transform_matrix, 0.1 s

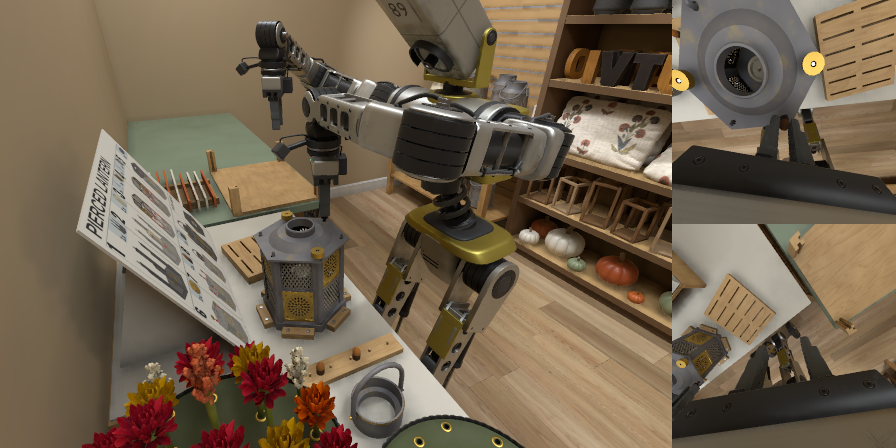R 307 -349 313, 0 0 -100, -48 -88 0, 45. L 339 -22 207, 0 1 -100, -38 -92 -1, 14. Base. Camera 654 588 546, -43 -76 -48, -87 49 0
right matrix: 0.877 -0.481 0.000 0.307 -0.481 -0.877 0.005 -0.349 -0.002 -0.004 -1.000 0.313; gripper: 0.045
left matrix: 0.923 -0.384 0.000 0.339 -0.384 -0.923 0.007 -0.022 -0.003 -0.006 -1.000 0.207; gripper: 0.014
base: 0.000 0.000 0.000

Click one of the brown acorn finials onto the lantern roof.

right matrix: 0.877 -0.481 0.001 0.307 -0.481 -0.877 0.005 -0.349 -0.002 -0.005 -1.000 0.313
left matrix: 0.923 -0.385 -0.002 0.339 -0.385 -0.923 0.008 -0.023 -0.005 -0.007 -1.000 0.201; gripper: 0.000
